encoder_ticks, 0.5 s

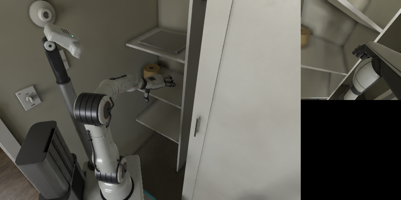R joints -71 -6 123 -83 41 90, 355 504 1029, 27 26 -93, 85 40 36, 136, tips 22 -27 168, 30 160 170, 6 161 171, -18 161 166, -40 158 139. Torso joints 424. Camera 206 -502 1798, 7 77 -64, 99 -13 -4
1235,1980,3450,1099,2510,3075,136,22,-27,168,30,160,170,6,161,171,-18,161,166,-40,158,139,424

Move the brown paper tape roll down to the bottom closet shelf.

1190,2095,3411,896,2302,3504,136,22,-27,168,30,159,170,6,161,171,-18,161,166,-39,157,139,424
